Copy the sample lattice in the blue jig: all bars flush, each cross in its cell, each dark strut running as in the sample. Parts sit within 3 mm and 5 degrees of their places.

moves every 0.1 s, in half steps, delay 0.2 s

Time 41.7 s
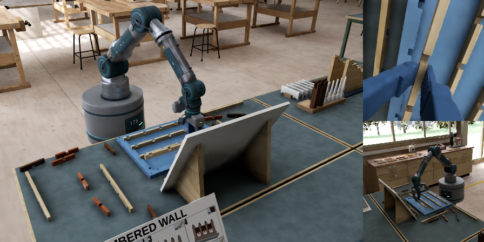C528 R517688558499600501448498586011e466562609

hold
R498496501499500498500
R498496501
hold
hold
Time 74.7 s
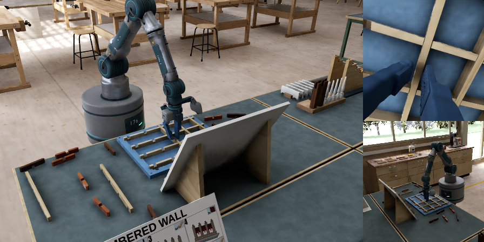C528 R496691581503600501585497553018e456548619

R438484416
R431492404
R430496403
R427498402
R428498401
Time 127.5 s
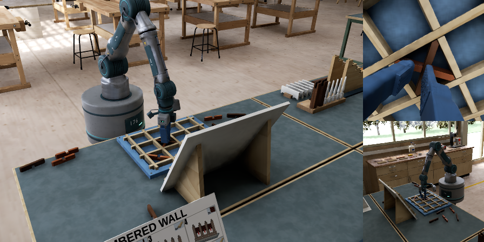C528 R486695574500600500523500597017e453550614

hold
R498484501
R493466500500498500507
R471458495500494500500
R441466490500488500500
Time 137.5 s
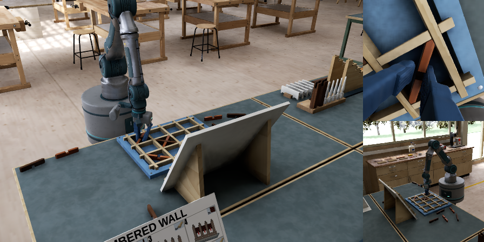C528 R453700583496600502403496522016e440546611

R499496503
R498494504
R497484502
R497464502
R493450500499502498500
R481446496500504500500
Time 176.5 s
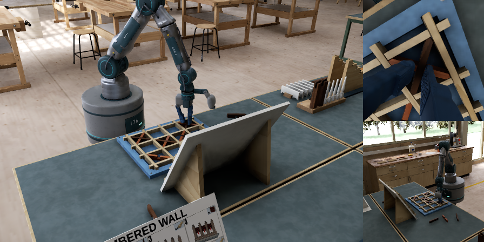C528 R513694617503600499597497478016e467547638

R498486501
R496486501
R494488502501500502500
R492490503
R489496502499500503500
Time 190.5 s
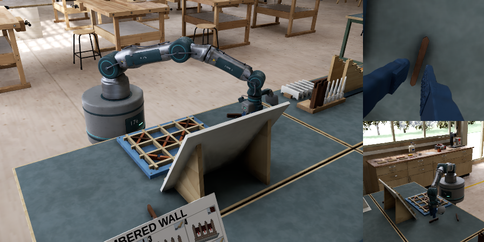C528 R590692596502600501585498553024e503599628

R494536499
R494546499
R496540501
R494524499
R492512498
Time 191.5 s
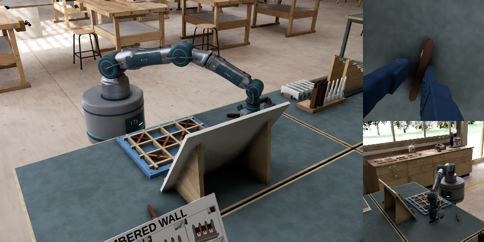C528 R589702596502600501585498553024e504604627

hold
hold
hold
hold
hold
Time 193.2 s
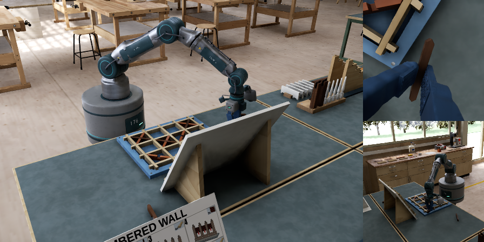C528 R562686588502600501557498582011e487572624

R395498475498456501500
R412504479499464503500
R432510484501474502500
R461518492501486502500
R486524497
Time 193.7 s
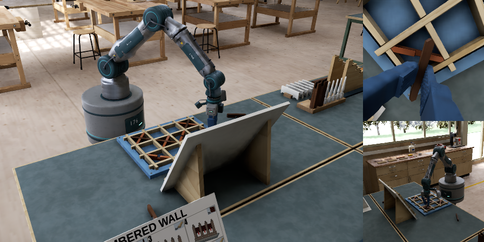C528 R537688582501600502524498597011e476561621

R498518501
hold
hold
hold
hold
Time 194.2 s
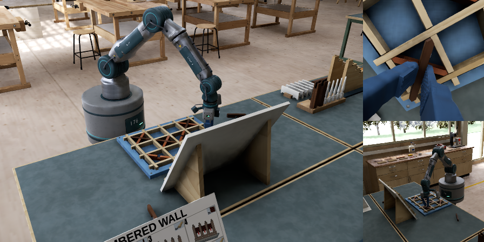C528 R536691582501600502523498597011e476563620

hold
R499498503
hold
R501498502
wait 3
R497498502
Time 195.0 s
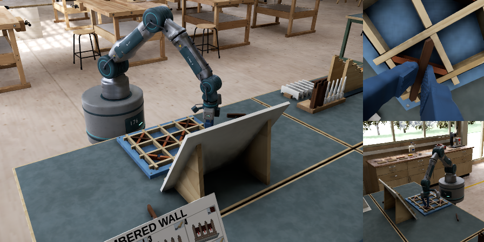C528 R537691582501600502523498597011e476563620

R498502501503498498500
R498506501
R497510499
R498510501
R498510501
R498508501
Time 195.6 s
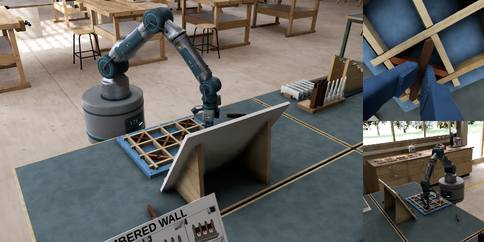C528 R536694582502600504522496597011e477564619

R498512501
R498512501
R498498501
hold
hold
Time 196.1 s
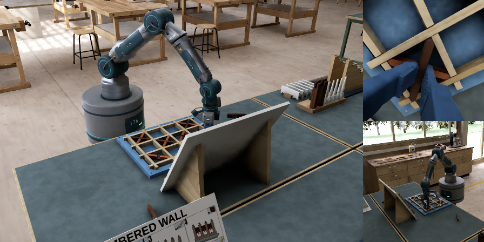C528 R536695582502600503522496597011e478565618

hold
hold
hold
R498498501500500500515
R498498501500500500506
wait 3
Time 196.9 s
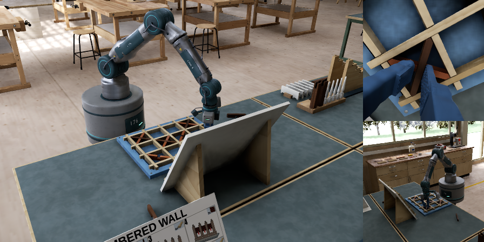C528 R536695582501600504522496597026e478565618

hold
hold
R498494501
R499490503
R499486503
R498486504
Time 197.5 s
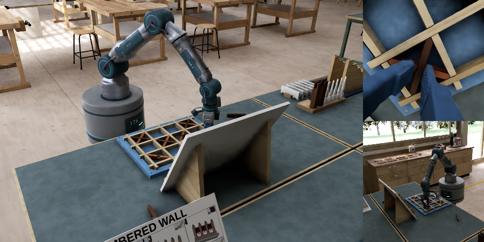C528 R536695582501600504522496597017e477565619

R498486501
R499486498
R498486497
R497488495498500501500
R496494493496500501500
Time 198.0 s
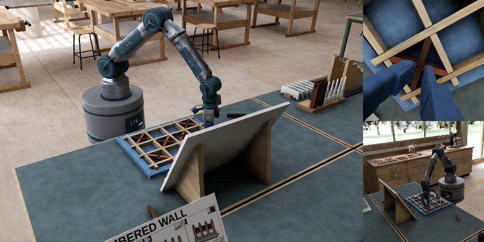C528 R536692582502600503522496597017e476563619

R496498491496500501500
R495500489496500501500
R496502491
R496508498498500501500
R498510501
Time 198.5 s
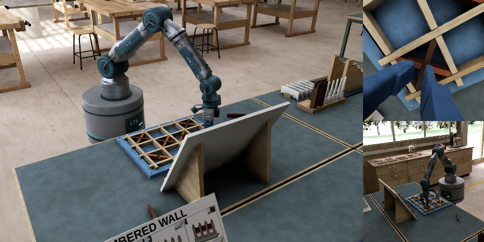C528 R536692579501600500522499598017e476563619

R498510501
R498510501
R498510501
R498508501
R498506501
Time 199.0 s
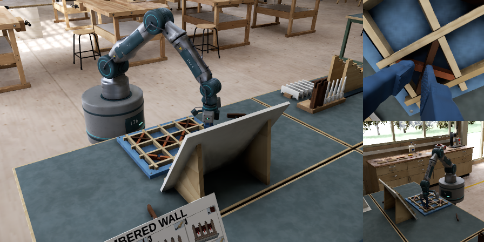C528 R536695579500600500522500598017e477565618

hold
hold
R499482503
R501462509500500500507
R516456532499498498500
R532466560500494500500
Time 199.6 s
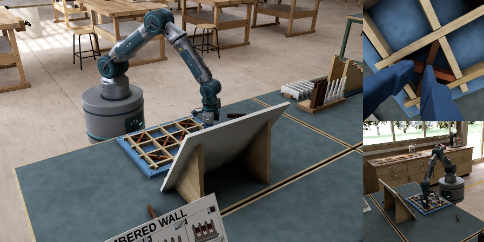C528 R536693579500600500522500598017e476563619

R552480588500492500500
R563488604500492500500
R567496614502492499500
R567498614502492499500
R568498611502492499500
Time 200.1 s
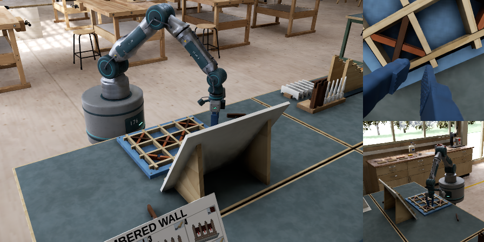C528 R549687602500600500516500599024e482561632

R568496611502492499500
R566496612502492499500
R566498612502492499500
R566498609502492499500
R563500604503490498500
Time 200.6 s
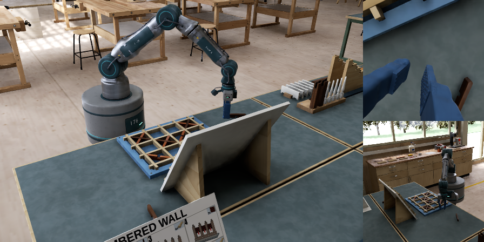C528 R565687629500600500510500600024e491567647

R556504593503492498500
R542508575502494499500
R526516547
R513518523502498499500
R504512507
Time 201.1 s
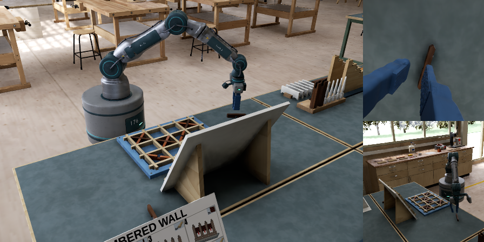C528 R580689653500600501503499600024e499575657

hold
hold
hold
hold
hold
R495496496
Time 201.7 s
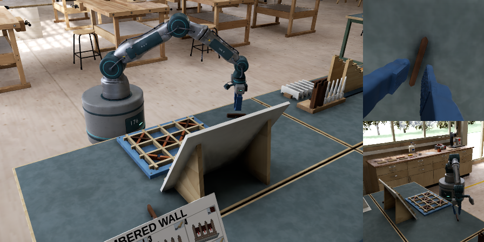C528 R581692655500600501503499600024e499577658

hold
hold
hold
R497518499
R499536498
R499546498
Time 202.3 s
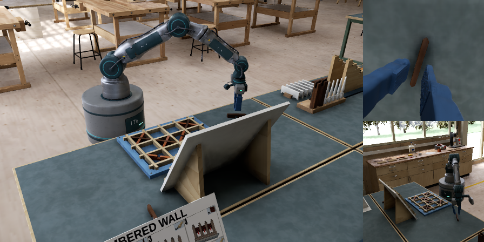C528 R581692654500600502503498600024e500577657

R499538498
R496524498
R497510495
hold
hold
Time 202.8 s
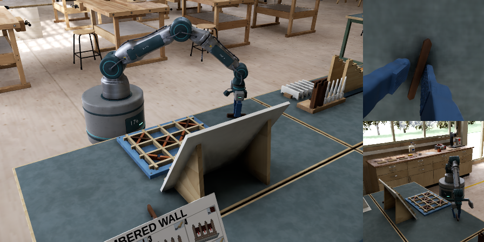C528 R581702654500600501503498600024e502582657

hold
R497498499500500500476
hold
hold
hold
hold
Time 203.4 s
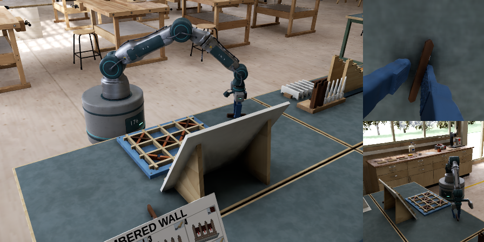C528 R581702653500600502503498600011e503583657

hold
hold
hold
R497472499
R496450498
R490432495
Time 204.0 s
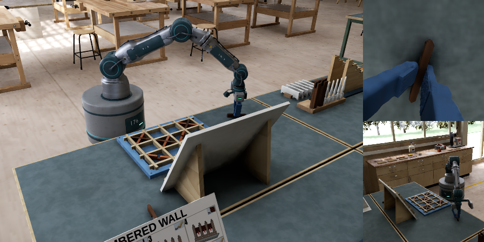C528 R581699653500600501503498600011e502582657

R479434485
R454446463500502500500
R427466440500506500500
R409482426500508500500
R403490420500508500500
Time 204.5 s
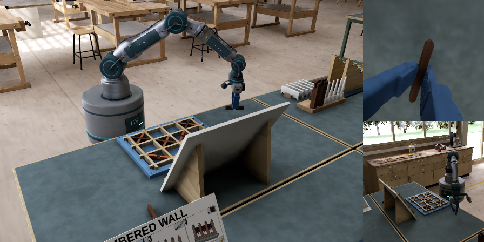C528 R573687646501600502504498600011e493568653

R402496418500508500500
R400498420499506503500
R399498418499506503500
R399498418498508501500
R401496417498508501500
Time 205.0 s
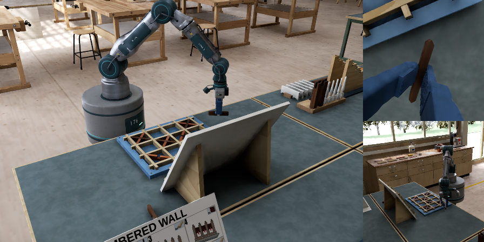C528 R548687625501600502511498599011e480556643

R402496418498508501500
R402498418499508503500
R400498420499508503500
R403498420498508501500
R410500425498506501500
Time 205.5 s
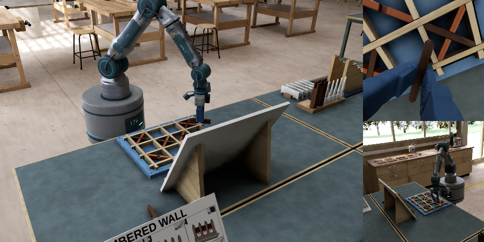C528 R522686603501600502518498598011e467549632

R425504436498506501500
R442508452
R466518474
R487524492
R500518500
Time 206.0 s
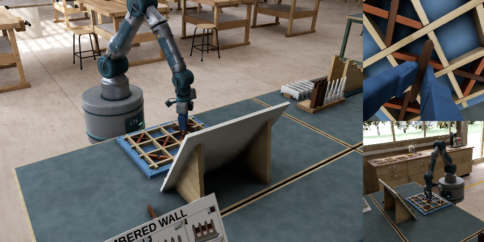C528 R505689589502600502522498598011e459548624

hold
hold
hold
hold
hold
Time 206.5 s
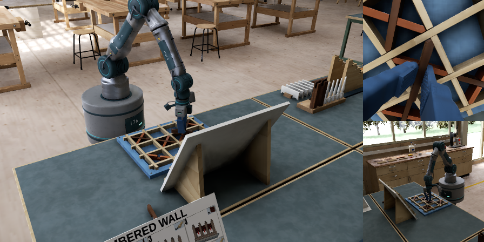C528 R505691589501600501522499598011e461549623

R501498502
hold
hold
R499498503
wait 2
R498500501
R498504501503502501500
R497508502
R498510501
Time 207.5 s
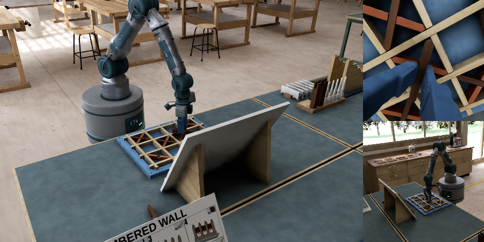C528 R505692589501600501522498598011e461550623

R497510502
R498510501
R498508501
R498510501
R500510500
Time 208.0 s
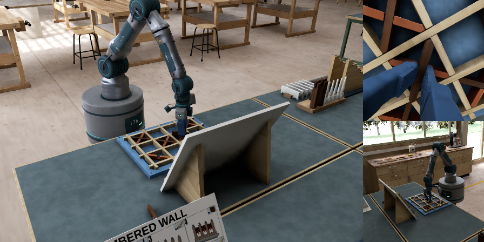C528 R505695589501600502523497597011e463551621

R498510501
hold
R498498501
hold
hold
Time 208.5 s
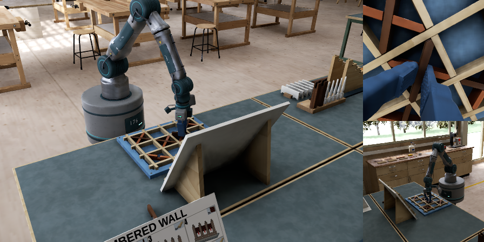C528 R505695589501600503523497597011e463552621

hold
hold
hold
R497498502500500500515
R497498502500500500506
hold
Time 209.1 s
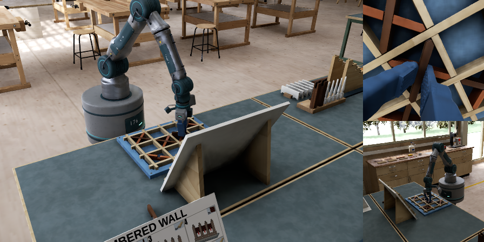C528 R505695589501600502523497597011e463552621

hold
R499496503
R499492503
R499488503
R499486503
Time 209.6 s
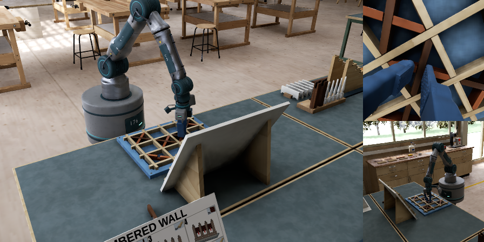C528 R505695589501600503523497597017e463551621

R499486503
R500486500
R499486498
R498486497
R497490495497500499500
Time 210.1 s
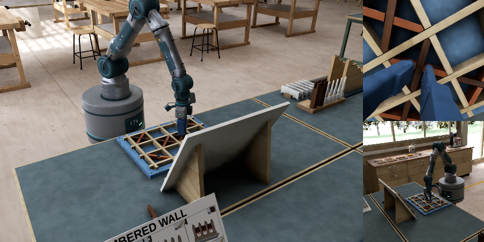C528 R505692589501600502523497597017e461550623

R497496492
R498500489496500501500
R498500489
R498504494
R497508499
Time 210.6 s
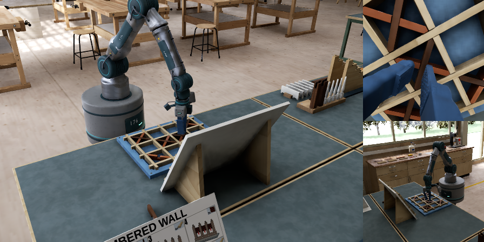C528 R505691587501600500523500597017e461549622

R498510501
R498510501
R498510501
R498510501
R498510501
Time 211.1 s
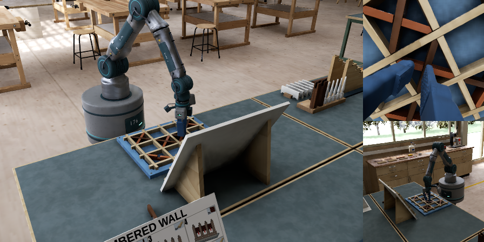C528 R505694586501600500523500597017e462551621

R498508501
hold
hold
R499480503
R499456503500500500507
R498446501
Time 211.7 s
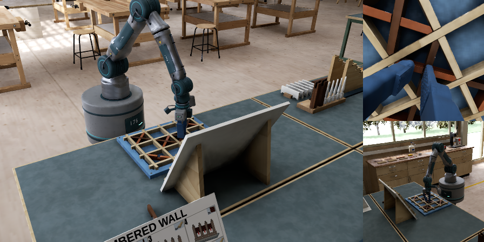C528 R505695586501600500523500597017e462551621

R497456502
R498476501
hold
hold
hold
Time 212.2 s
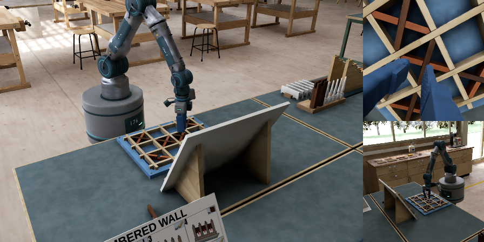C528 R505686586501600500523500597024e458547624

R498496501
hold
hold
hold
B499498500
B497490500
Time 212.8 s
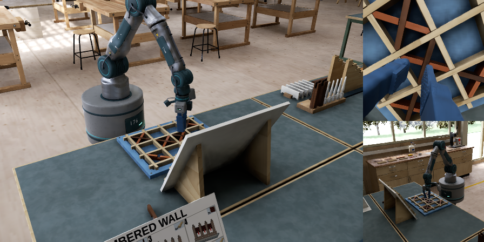C528 R505686586501600500523500597024e458547624

B493479500
R494498499500500500500 B489468500
B486458500
R497498499 B484449500
B481442500
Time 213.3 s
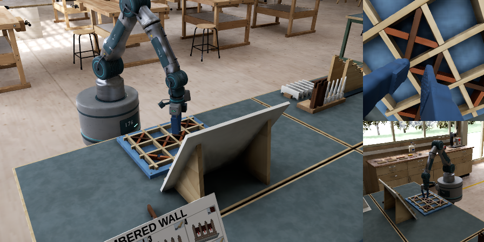C528 R494686579500600500523500597024e447547617

B480438499
B479435499
B479434500
B479436500
B480439500
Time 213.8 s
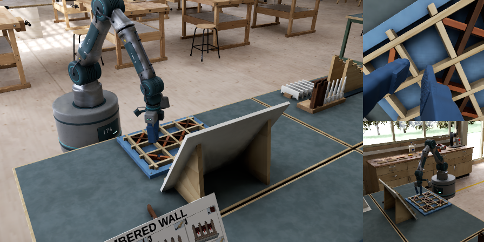C528 R467686558500600500523500597024e421547596

B482445499
B484452499
B487461500
B491471500
B494483500
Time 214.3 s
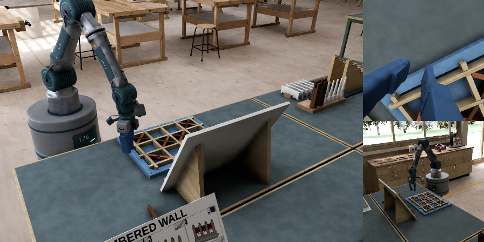C528 R444686541500600500523500597024e398547579

hold
hold
hold
hold
hold
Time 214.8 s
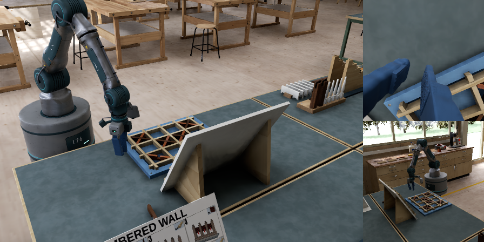C528 R441686539500600500523500597024e394547577

hold
hold
R506498487500488500500
R513498468497472499500
R523498444496456498500
R529498431494444499500
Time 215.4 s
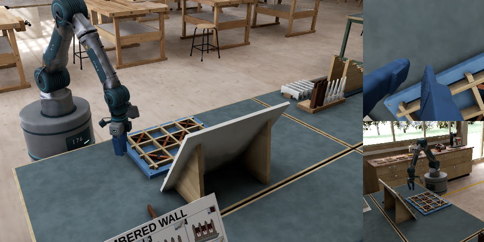C528 R442686535500600499514501599024e395548575

R534498423494436502500
R536498419494432502500
R535496418493432500500
R535496418493434500500
R535496418491434501500
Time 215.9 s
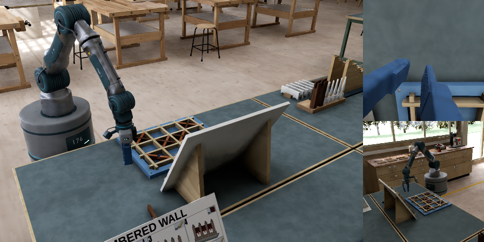C528 R451686515502600496458504591024e399556566

R536498419492432503500
R536498419492432503500
R535498418491432504500
R535498418491432504500
R536498419491434504500
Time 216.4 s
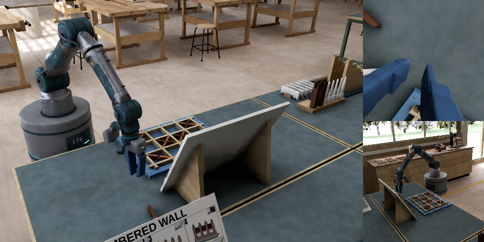C528 R460686496503600492417507555024e404568556

R536498419491434504500
R536496419489434505500
R534498420490434507500
R534502423490436507500
R530510433492444505500
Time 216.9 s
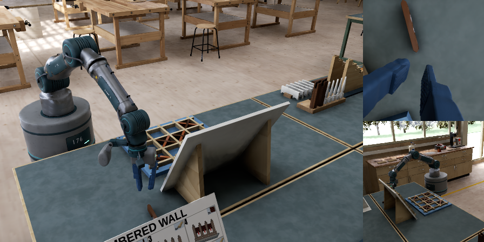C528 R469686474504599487400504497024e409584546

R524516446492456503500
R515522469494472502500
R507524486496486501500
R503514498
hold
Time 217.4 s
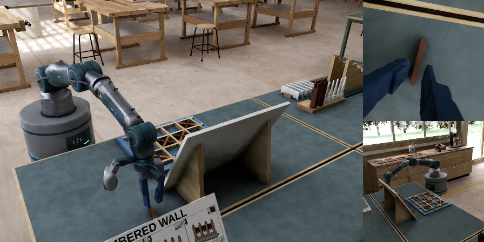C528 R475691459505599484410498457024e412602540

hold
hold
hold
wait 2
R497496507
hold
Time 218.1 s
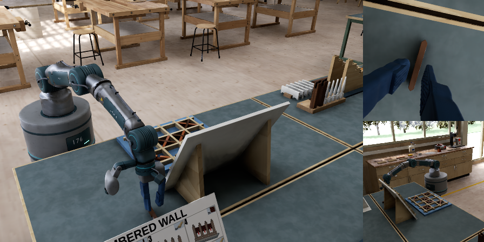C528 R476692459506599484410498457024e412603540

hold
hold
R499518503
R502538503
R501548504
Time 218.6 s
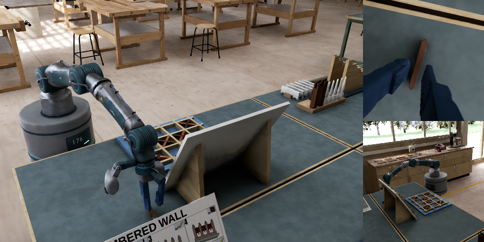C528 R476692459506599484410498457024e412603540

R501540504
R501524504
R503510505
hold
hold
